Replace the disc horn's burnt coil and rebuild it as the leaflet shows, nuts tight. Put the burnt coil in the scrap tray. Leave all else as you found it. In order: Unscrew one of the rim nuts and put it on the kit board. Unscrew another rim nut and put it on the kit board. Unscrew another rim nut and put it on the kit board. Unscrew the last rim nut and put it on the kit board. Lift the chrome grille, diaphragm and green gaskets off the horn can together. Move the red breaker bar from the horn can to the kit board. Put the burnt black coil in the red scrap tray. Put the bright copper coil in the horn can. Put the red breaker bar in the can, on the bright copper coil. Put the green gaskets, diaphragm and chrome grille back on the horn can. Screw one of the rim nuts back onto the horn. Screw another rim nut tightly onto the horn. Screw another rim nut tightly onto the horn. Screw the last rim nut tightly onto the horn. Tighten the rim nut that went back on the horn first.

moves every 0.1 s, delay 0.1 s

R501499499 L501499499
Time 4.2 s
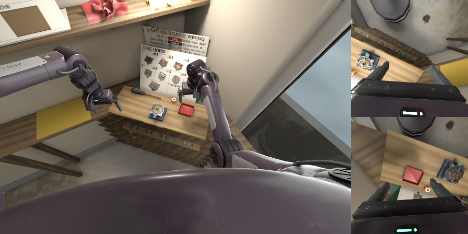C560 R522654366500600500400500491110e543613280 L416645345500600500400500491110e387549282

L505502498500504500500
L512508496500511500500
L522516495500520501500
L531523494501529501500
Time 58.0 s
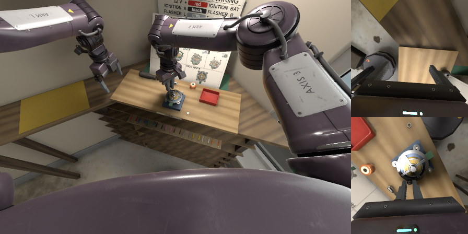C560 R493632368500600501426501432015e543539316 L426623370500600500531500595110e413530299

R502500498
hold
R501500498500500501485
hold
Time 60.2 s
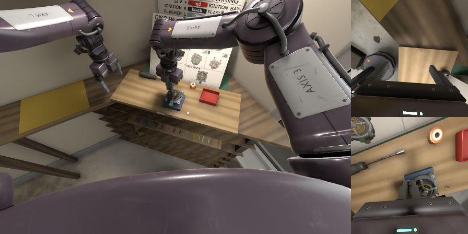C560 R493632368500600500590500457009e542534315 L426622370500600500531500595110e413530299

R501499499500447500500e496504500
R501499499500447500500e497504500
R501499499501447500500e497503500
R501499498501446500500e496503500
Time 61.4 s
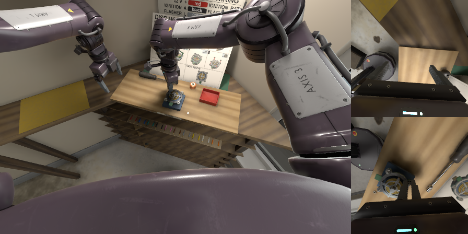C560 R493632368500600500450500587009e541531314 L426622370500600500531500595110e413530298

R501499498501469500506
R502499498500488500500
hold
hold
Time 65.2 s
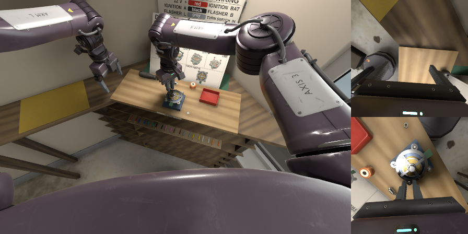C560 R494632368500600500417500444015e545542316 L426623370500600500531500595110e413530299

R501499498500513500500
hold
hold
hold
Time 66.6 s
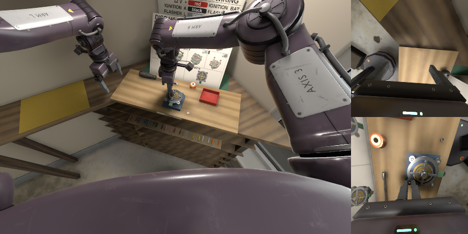C560 R493632368499600500506500400009e542534315 L426623371500600500531500595110e413530299

R502500499500448500500e496504500
R502500499500447500500e497504500
R502500500501447500500e496504500
R502500500501448500500e497503500
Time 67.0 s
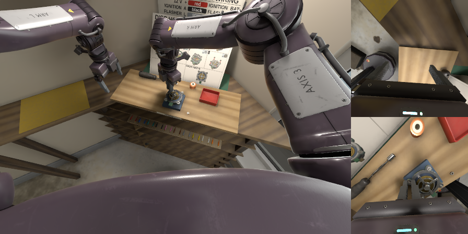C560 R493632368500600500576500435009e542534315 L426623371500600500531500595110e413530299

R501500500501448500500e497503500
R501500500501447500500e497503500
R501500500501447500500e497504500
R501499500500447500500e497501499
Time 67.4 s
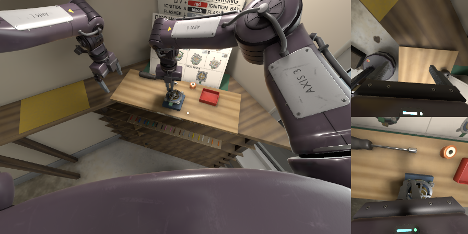C560 R493632368500600500600500509009e542534315 L426623371500600500531500595110e413531299

R501499499500448501500e497502500
R501499499501448501500e497501500
R501499499501447500500e496503500
R501500499500447500500e496505500
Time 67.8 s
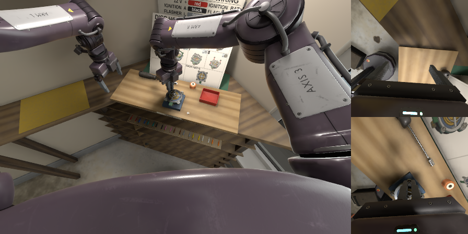C560 R494631368500600500563500578009e542533315 L426622370500600500531500595110e413530299

R500500499500447500500e496504500
R500500498500447500500e496504500
R500500498500447500500e496504500
R501500498500447500500e496504500
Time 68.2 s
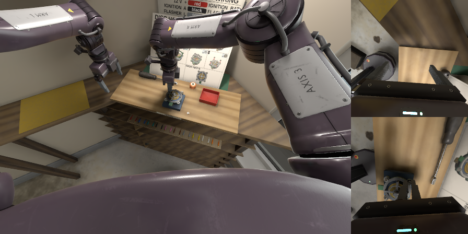C560 R493631368500600500498500600009e542534315 L426622371500600500531500595110e413530299

R501500498500447500500
R501500498500451500510
R501500498500469500506
R501500498500488500500
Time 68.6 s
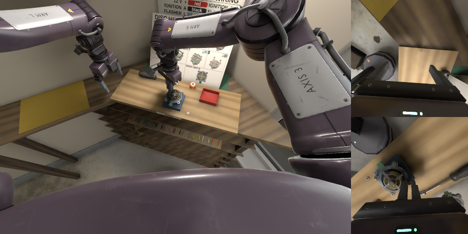C560 R493631368500600500424500565009e541531314 L426622370500600500531500595110e413530299

R502500498500497500500
hold
hold
hold
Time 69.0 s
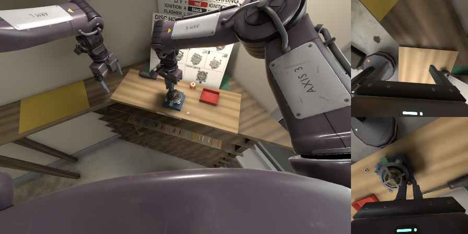C560 R493631368500600500420500560015e541531314 L426622370500600500531500595110e413530299

hold
R501500499500522500500
R501500499500545500500
R502500499500553500500
R502499498500553500500
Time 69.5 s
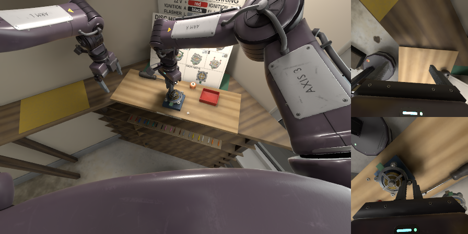C560 R493632368500600500453500588015e542535315 L426622370500600500531500595110e413530299

R502499498500552500500
R501499498501552500500
R500499498500553500500
R501499498500553500500
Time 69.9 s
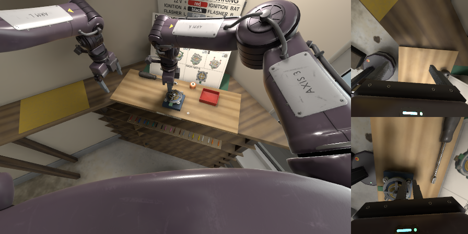C560 R493631368500600500531500595015e544540316 L426622370500600500531500595110e413530299

R501500498500552500500e499508501
R502500499500553501500e498502500
R501499499500553501500e495500499
R501499498500553500500e494502499
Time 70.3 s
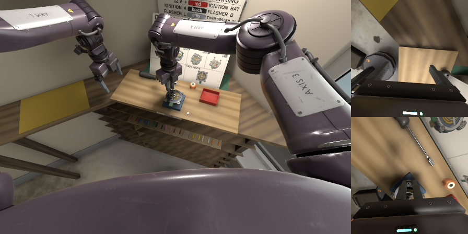C560 R494632368499600500590501544015e545541316 L426623370500600500531500595110e413530299

R501499498500552500500e494502499
R502499498500552500500e494501499
R502499498500553500500
R501499498500553500500e496504500
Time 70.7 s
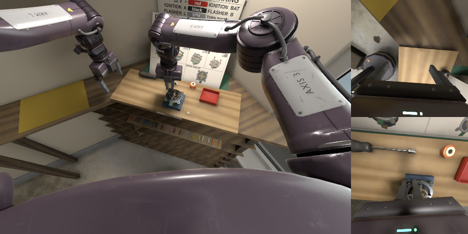C560 R493631368500600500594500466015e545541316 L426622370500600500531500595110e413530299

R502500498500553500500e494500499
R501499498500553500500e494500499
R502499498500553500500e497503500
R502499498500552501500e497505500
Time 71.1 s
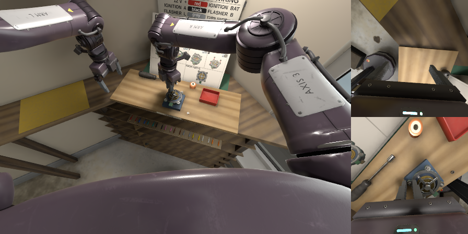C560 R493631368500600500541500409015e544541316 L426622370500600500531500595110e413530299

R502500499500552501500e494504499
R501500498500553500500e493503499
R501499498500553500500e494502499
R501499498500553501500e495501499
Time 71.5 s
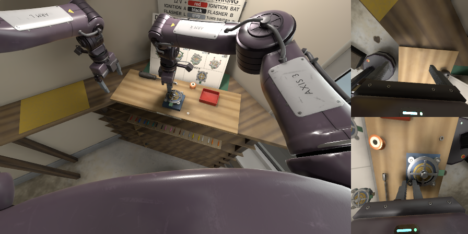C560 R493632368500600501472501404015e544542316 L426623370500600500531500595110e413530299

R501499498500553501500e495501499
R502499498500549500485
R502499498500531500500
R502500499500513501500
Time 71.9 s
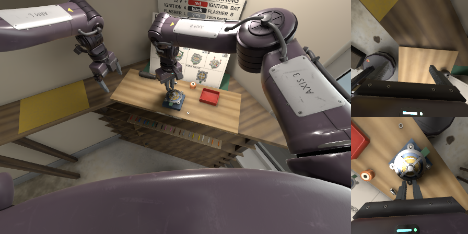C560 R493631368500600501413500451015e544541316 L426622370500600500531500595110e413530299

hold
R502500498500500500500
hold
hold
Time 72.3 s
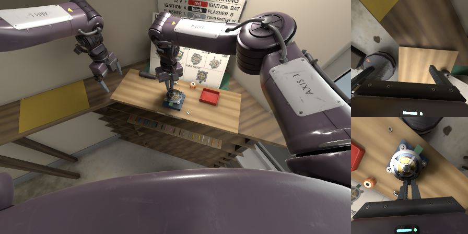C560 R493631368500600500408500462009e545542316 L426622370500600500531500595110e413530299

hold
hold
R502500498500478500500e491495498
R502500498500456500500
R502500499500448500500
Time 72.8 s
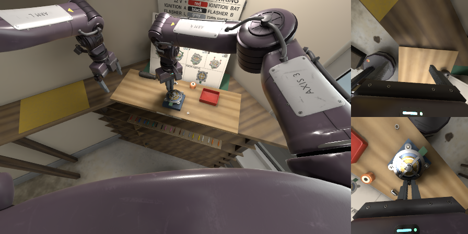C560 R493631368500600500419500442009e545541316 L426622370500600500531500595110e413530299

R502500499501447499500
R502500499501447500500
R502500499500447500500
R502500499501447500500
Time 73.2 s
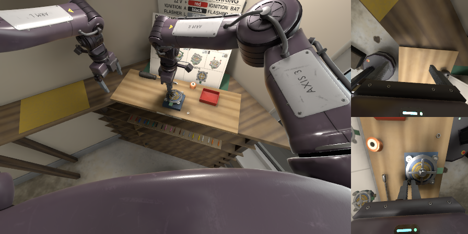C560 R493631368499600500496500400009e543535315 L426622371500600500531500595110e413530299

R502500499501448500500e496499499
R502500499501448499500e496504500
R502500499501447500500e495504500
R502500499501447500500e496503500
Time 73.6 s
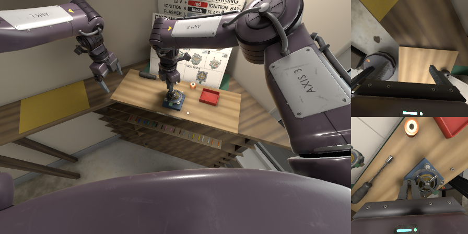C560 R493631368500600500569500428009e542534315 L426623371500600500531500595110e413530299

R502500499501448500500e495503500
R501500499500448500500e497504500
R501500499500447500500e496504500
R501500499501447500500e496503500
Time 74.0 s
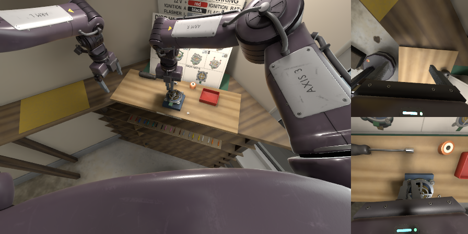C560 R493631368500600500600500499009e542534315 L426623371500600500531500595110e413530299

R501500499501447500500e497503500
R501500499500447500500e498504500
R501500499500448500500e497504500
R501500499500448500500e496501499
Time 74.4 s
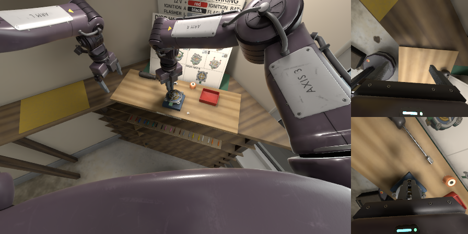C560 R494631368500600500570500571009e542534315 L426623371500600500531500595110e413530299

R501500499500447500500e496501499
R501500499501447500500e497503500
R501500499500447500500e497504500
R501500499500447500500e496504500
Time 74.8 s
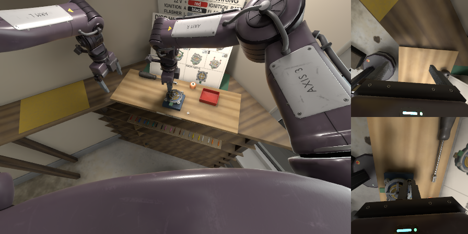C560 R494631368500600500508500600009e542533315 L426622371500600500531500595110e413530299

R501500499500447500500
R501500498500447500500
R501500498501451500510
R501500498500469500506
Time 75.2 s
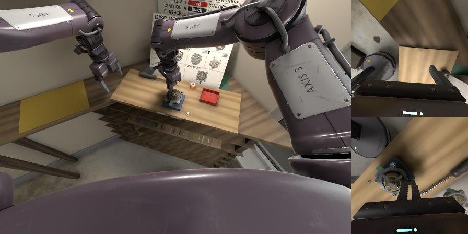C560 R493631368500600500434500575009e541531314 L426622371500600500531500595110e413530299

R501500498500488500500
R501500498500497500500
hold
hold
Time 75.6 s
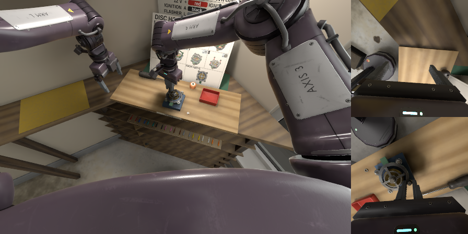C560 R493631368500600500420500561015e540529313 L426622370500600500531500595110e413530299

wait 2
R502499499500522500500
R502499499500545500500
R502499499500553500500
R501499499500552500500
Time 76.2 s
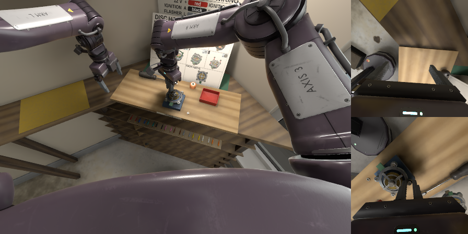C560 R494631368500600500453500588015e542533314 L426622370500600500531500595110e413530299

R501499498500552501500
R501500498500553501500
R502500498500553500500
R502499498500552500500
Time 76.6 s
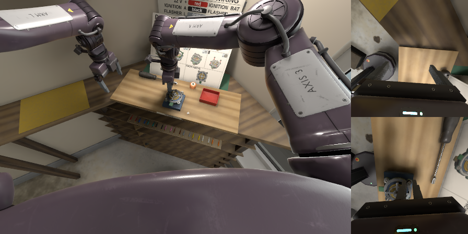C560 R493631368499600500531500595015e544538316 L426622370500600500531500595110e413530299

R502499498500552500500
R501500498500553500500e495508500
R501500498500553500500e493503499
R501499498500552500500e493502499
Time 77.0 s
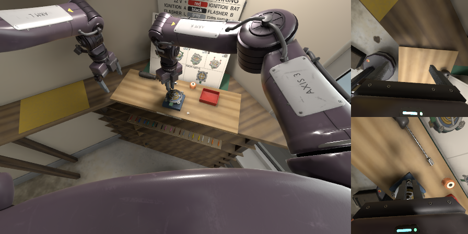C560 R493631368500600500590500544015e544541316 L426622370500600500531500595110e413530298

R501499498500552500500e496502500
R501499498500553500500e496503500
R502500499500553500500e494502499
R502500499500553501500e495501499
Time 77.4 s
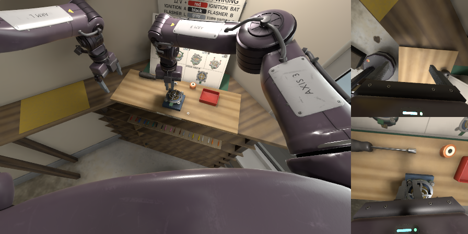C560 R493632368500600500594500466015e544541316 L426623370500600500531500595110e413531299

R501499498500553501500
R501498498500553500500e496504500
R502500498500553500500e494500499
R501499498500552500500e494500499
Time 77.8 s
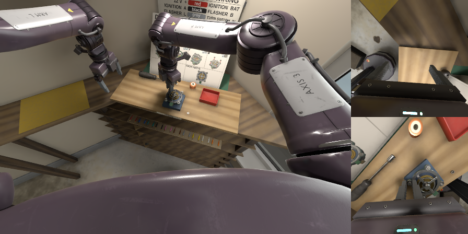C560 R493631368500600501540500409015e544541316 L426623370500600500531500595110e413530299

R502499498500552500500e494502499
R502499498500553500500e496504500
R502499498500553501500e497505500
R502500498500553501500e497504500
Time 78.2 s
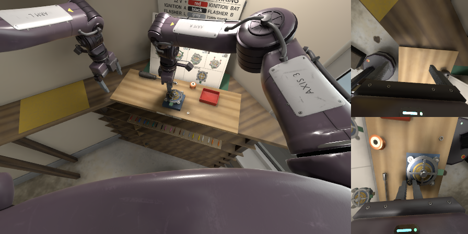C560 R494631368500600501463501407015e545542316 L426623370500600500531500595110e413530299

R501500498500553501500e495501499
R501499499500549500485e494500499
R501499498499531500500
R501499498500513500500
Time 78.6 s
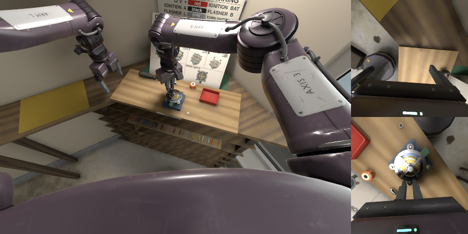C560 R493631368500600501410500456015e544541316 L426622370500600500531500595110e413530299

hold
hold
hold
hold
R502499498500478500500
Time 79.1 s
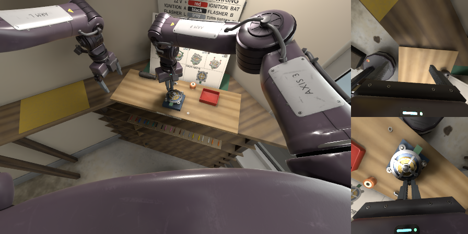C560 R493631368500600501408500462009e544541316 L426623370500600500531500595110e413530299

R502499498500455500500e494491498
R502499498500448500500
R502499498500448500500
R502499498500447500500e490488496
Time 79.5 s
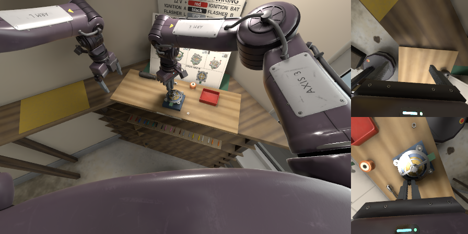C560 R493632368500600500440500420009e544538316 L426623370500600500531500595110e413530299

R502499498500447500500e491493497
R502499499501448500500e494500499
R502499499501448500500e496503500
R502499499501447500500e495504500
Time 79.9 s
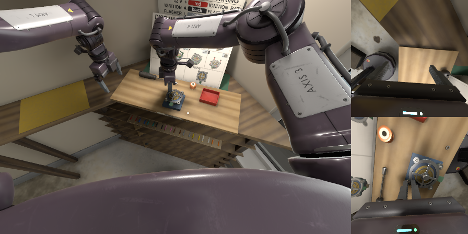C560 R493631368500600500515500401009e542534315 L426622370500600500531500595110e413530299

R501499499501447500500e496504500
R501499499501447500500e496503500
R501499499501448500500e496503500
R501499499501448500500e496503500
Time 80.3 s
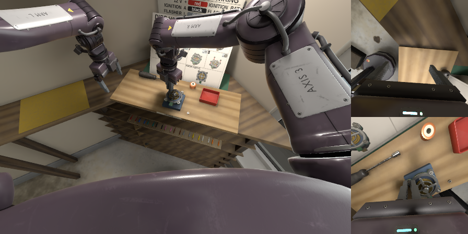C560 R493631368500600500587500451009e542534315 L426622370500600500531500595110e413530299

R501499499500447500500e496504500
R501499499500447500500e497504500
R501499499501448500500
R501499499501447500500e497502500
